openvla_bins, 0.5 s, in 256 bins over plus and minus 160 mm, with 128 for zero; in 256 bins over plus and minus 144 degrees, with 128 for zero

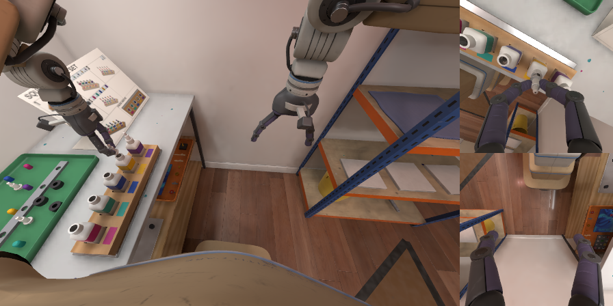R 141 -37 421, 0 62 79, -99 -8 7, 126, tips 0 -74 146, 0 74 147. L -375 -15 485, 1 63 78, -45 -69 56, 9, tips 0 12 145, 0 -13 146. Base. Camera 1377, 0 -61 -79

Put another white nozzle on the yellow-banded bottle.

128 128 128 128 128 128 255 128 128 128 128 128 128 128 132 134 128 128 128 0 128 128 128 128 128 128 128 128 128
